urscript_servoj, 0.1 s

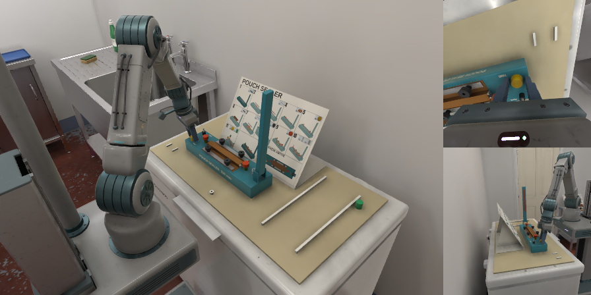R joints -38 32 5 110 -19 33 67, 449 315 82, 17 -3 -99, 15 99 0, 35. Torso joints 551. Base. Camera -73 -601 764, 48 66 -58, 78 -62 -6
servoj([-0.6670, 0.5534, 0.0903, 1.9280, -0.3326, 0.5809, 1.1678])
rq_move(174)
set_torso([0.551])
set_base([0.000, 0.000, 0.0000])

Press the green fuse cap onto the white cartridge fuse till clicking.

servoj([-0.6646, 0.5456, 0.0935, 1.9263, -0.3291, 0.5913, 1.1633])
set_base([0.000, 0.000, -0.0004])
